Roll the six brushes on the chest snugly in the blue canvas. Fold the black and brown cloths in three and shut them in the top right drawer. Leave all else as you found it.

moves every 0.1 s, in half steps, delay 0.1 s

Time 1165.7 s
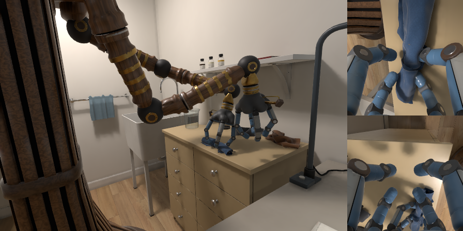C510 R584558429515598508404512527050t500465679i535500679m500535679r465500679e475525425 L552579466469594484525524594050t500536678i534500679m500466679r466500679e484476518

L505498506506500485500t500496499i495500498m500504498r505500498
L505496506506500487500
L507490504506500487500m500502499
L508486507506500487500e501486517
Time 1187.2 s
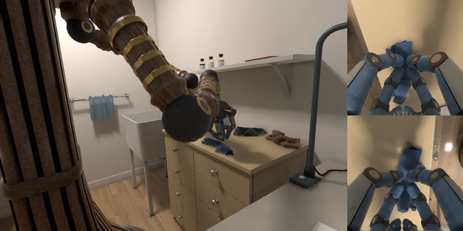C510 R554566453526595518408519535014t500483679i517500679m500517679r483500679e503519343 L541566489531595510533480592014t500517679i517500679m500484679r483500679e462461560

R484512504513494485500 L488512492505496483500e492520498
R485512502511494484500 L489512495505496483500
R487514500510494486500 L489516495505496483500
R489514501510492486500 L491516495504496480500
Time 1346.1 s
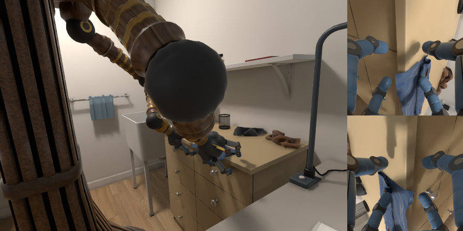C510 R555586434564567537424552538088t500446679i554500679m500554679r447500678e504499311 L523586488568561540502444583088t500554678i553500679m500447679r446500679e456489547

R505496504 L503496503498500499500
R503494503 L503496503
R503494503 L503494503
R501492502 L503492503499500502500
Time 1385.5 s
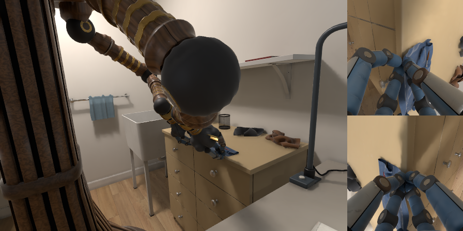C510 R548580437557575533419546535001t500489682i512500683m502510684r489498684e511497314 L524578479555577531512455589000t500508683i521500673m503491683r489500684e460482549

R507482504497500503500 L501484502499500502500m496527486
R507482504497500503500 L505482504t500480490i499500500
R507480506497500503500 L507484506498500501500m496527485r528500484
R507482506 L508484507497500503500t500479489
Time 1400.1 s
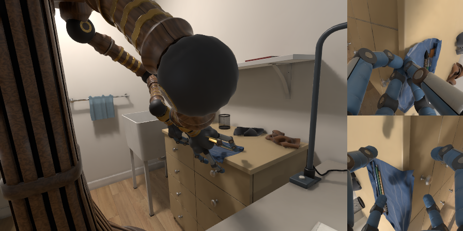C510 R545581435558574534419547535144t500418681i586500680m500582682r416500680e508497312 L521579478558574533511453587000t500508683i519500672m504492683r489500684e461484547

hold
Rr496500499
hold
hold
hold
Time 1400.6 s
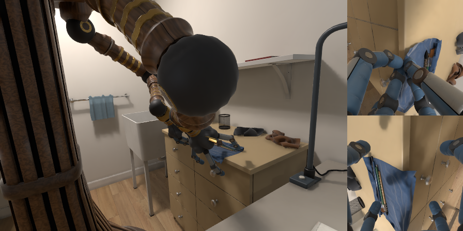C510 R545581435558574534419547535160t500410679i590500679m500590679r411500679e508497312 L521579478558574533511453587000t500508683i519500672m504492683r489500684e461484547

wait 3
R494500500
R492500498
R489500495
R487502494
R487502496
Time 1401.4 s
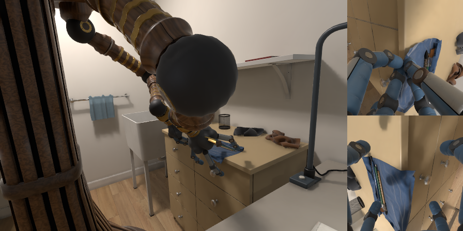C510 R544582434558574534419547535160t500410679i590500679m500590679r411500679e508497312 L521579478558574533511453587000t500508683i519500672m504492683r489500684e461484547

R488500497
R491500495
R493498496
R497492497498500501500
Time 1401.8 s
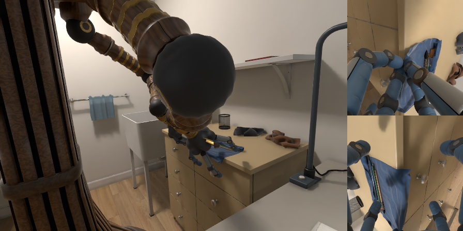C510 R542582433558574534419547535160t500410679i590500679m500590679r411500679e507497311 L521579478558574533511453587000t500508683i519500672m504492683r489500684e461484547

R499486498497500503500
R501480498496500505500e511490499
R503476497496500507500
R505472497496500507500
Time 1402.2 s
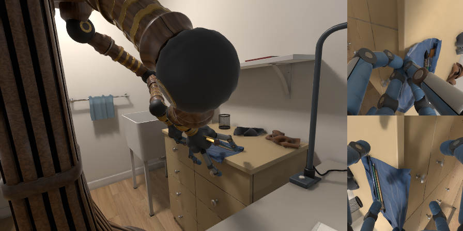C510 R542579433556577532418545534160t500410679i590500679m500590679r411500679e509495310 L521579478558574533510453587000t500508683i519500672m504492683r489500684e461484547

R504470499496500507500
R509468498495500509500
R510466501493500510500
R510470503492500512500
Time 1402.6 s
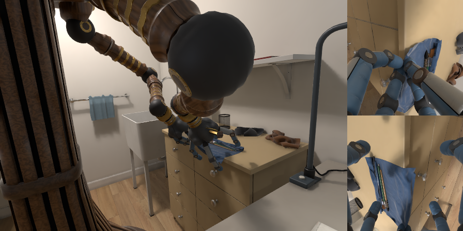C510 R545572432550582529414541532160t500410679i590500679m500590679r411500679e515490311 L521579478558574533510453587000t500508683i519500672m504492683r489500684e461484547

R510472507492500512500e529484515
R513474514495500509500e528490519
R514476517496500507500e531490524
R519478522495500509500e535490531
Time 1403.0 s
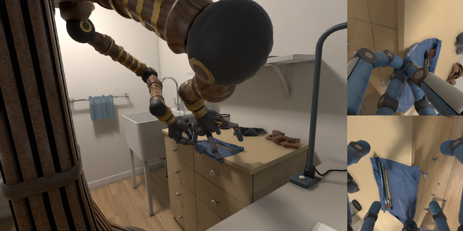C510 R547568434544586525412536531160t500410679i590500679m500590679r411500679e522487315 L521579478558574533511453587000t500508683i519500672m504492683r489500684e461484547

R523478528495500509500e535492535
R523480534496500507500 L498500499
R527482537494500507500
R528482539494500507500
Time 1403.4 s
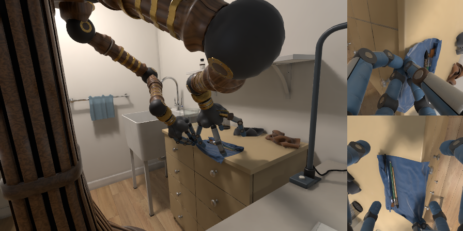C510 R552563440538590522410531530160t500410679i590500679m500590679r411500679e529485323 L521579478558574533511453587000t500508683i519500672m504492683r489500684e461484547

R527484541496500507500
R527486543496500507500
R527486543496500507500
R527488541496500507500
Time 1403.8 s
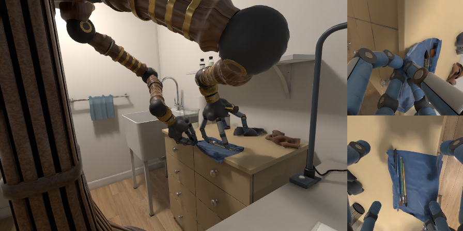C510 R559561449533593518408527528160t500410679i590500679m500590679r411500679e537483334 L521579478558574533510453587000t500508683i519500672m504492683r489500684e461484547

R526492541496500507500
R524494540498500508500
R522496538498500506500
R521498535
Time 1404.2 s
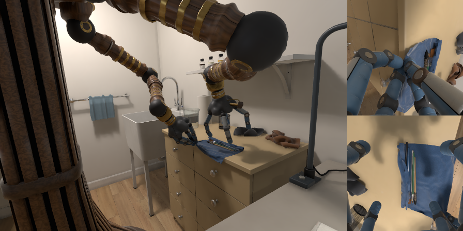C510 R565559459526595515406521528160t500410679i590500679m500590679r411500679e543482344 L521579478558574533510453587000t500508683i519500672m504492683r489500684e461484547

R521500535498500501500
R521504535
R520506537499500502500
R520508537
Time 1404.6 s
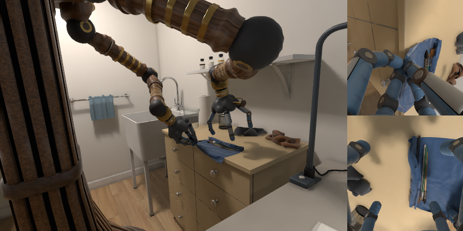C510 R570560466525596514406520528160t500410679i590500679m500590679r411500679e546481354 L521579478558574533510453587000t500508683i519500672m504492683r489500684e461484547

R520508537499500502500
R517510534
R518510532500500500500
R516512532500500500500
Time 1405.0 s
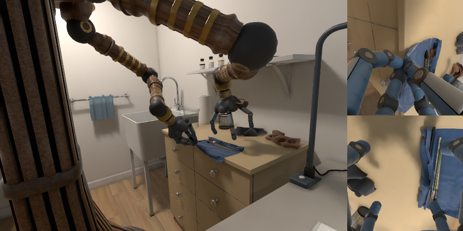C510 R575563473523596513406519528160t500410679i590500679m500590679r411500679e547481362 L521579478558574533510453587000t500508683i519500672m504492683r489500684e461484547

R512510529499500502500
R511510526
R510510524
R507510519500500500500
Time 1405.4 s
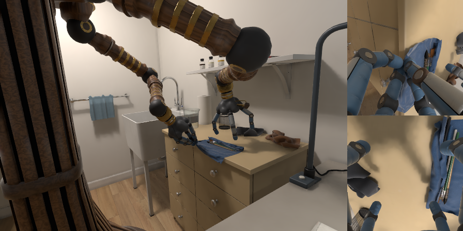C510 R578566480521597513405517527160t500410679i590500679m500590679r411500679e548482369 L521579478558574533510453587000t500508683i519500672m504492683r489500684e461484547

R506508514
R506506514
R503504511500500500500
R500500506
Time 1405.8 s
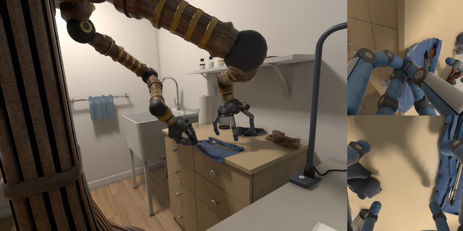C510 R580568483521597512405517527160t500410679i590500679m500590679r411500679e548482373 L521579478558574533510453587000t500508683i519500672m504492683r489500684e461484547

hold
hold
R498498499
R500504500
R500508500
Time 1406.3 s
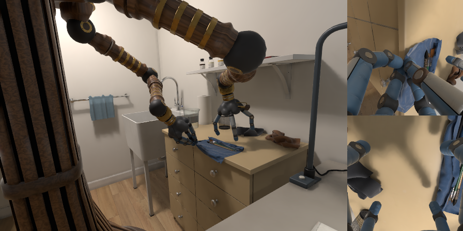C510 R580569483521597512405517528160t500410679i590500679m500590679r411500679e548482373 L521579478558574533511453587000t500508683i519500672m504492683r489500684e461484547

R499510502
R501510502
R501510502
R501510502
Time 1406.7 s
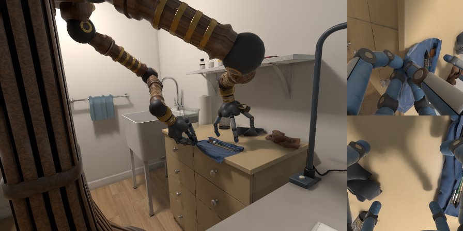C510 R581571484521597512405517527160t500410679i590500679m500590679r411500679e547483374 L521579478558574533511453587000t500508683i519500672m504492683r489500684e461484547

R499510502
R499510502
R502510501
R500508500
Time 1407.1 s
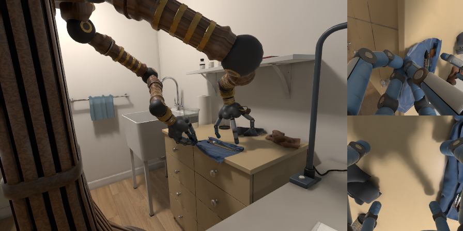C510 R582574484521597512405517527160t500410679i590500679m500590679r411500679e547484375 L521579478558574533510453587000t500508683i519500672m504492683r489500684e461484547

R496504499
R490500497
R489498495
R489498495
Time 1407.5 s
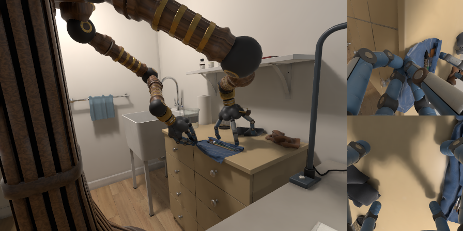C510 R581575484521597512405517527160t500410679i590500679m500590679r411500679e546485375 L521579478558574533511453587000t500508683i519500672m504492683r489500684e461484547

R491498495
R490498497
R488498497
R489498495
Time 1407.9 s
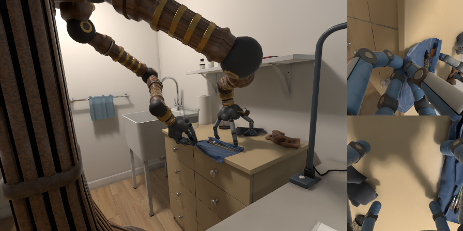C510 R579575483521597512405517527160t500410679i590500679m500590679r411500679e546485373 L521579478558574533511453587000t500508683i519500672m504492683r489500684e461484547

R491498495
R491498495
R489498495
R489496495
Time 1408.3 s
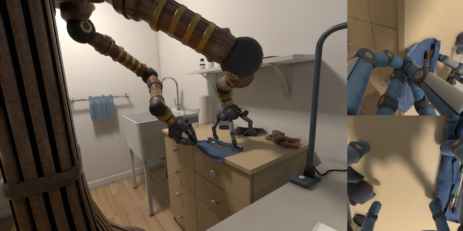C510 R577575482521597512405517527160t500410679i590500679m500590679r411500679e546486372 L521579478558574533511453587000t500508683i519500672m504492683r489500684e461484547

R490496497
R490498497
R491498495
R489496495
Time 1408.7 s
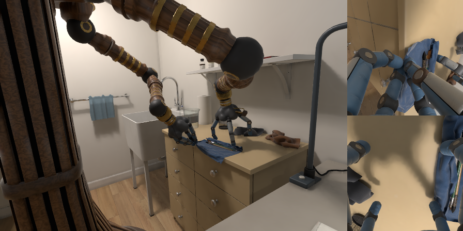C510 R575574481521597512405517528160t500410679i590500679m500590679r411500679e545486371 L521579478558574533511453587000t500508683i519500672m504492683r489500684e461484547

R489496495
R489498495
R491498495
R490496497
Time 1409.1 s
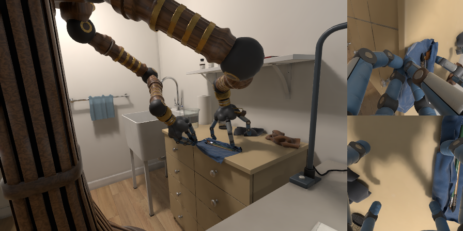C510 R574574480521597512405517527160t500410679i590500679m500590679r411500679e545487369 L521579478558574533511453587000t500508683i519500672m504492683r489500684e461484547

hold
R496498499
hold
hold
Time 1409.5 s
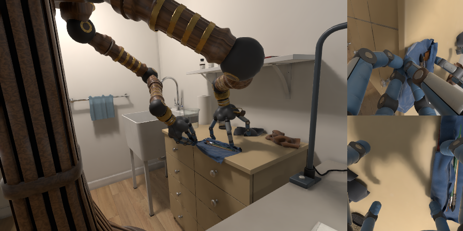C510 R573574479521597512405517528160t500410679i590500679m500590679r411500679e545487369 L521579478558574533511453587000t500508683i519500672m504492683r489500684e461484547

hold
hold
hold
hold
hold
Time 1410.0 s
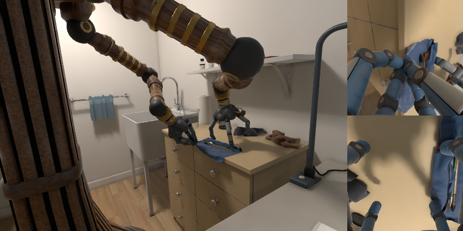C510 R573574479521597512405517527160t500410679i590500679m500590679r411500679e545487369 L521579478558574533511453587000t500508683i519500672m504492683r489500684e461484547

hold
hold
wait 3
R498494501 L496504501
R498488501 L496508501
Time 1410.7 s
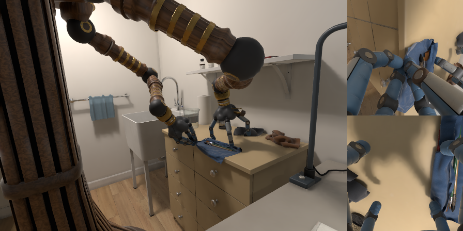C510 R573574479521597512405517527160t500410679i590500679m500590679r411500679e545487369 L521579478558574533510453587000t500508683i519500672m504492683r489500684e461484547

R498480499 L496510499
R498478499 L496510499
R498476499
R498478499 L496500499
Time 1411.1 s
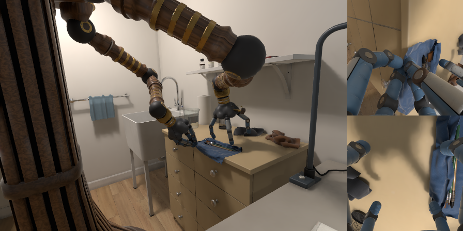C510 R573569479521597512405517528160t500410679i590500679m500590679r411500679e546485368 L521581478558574533510453587000t500508683i519500672m504492683r489500684e460485546

R498480501e509486505
R498486501
R498492501
hold
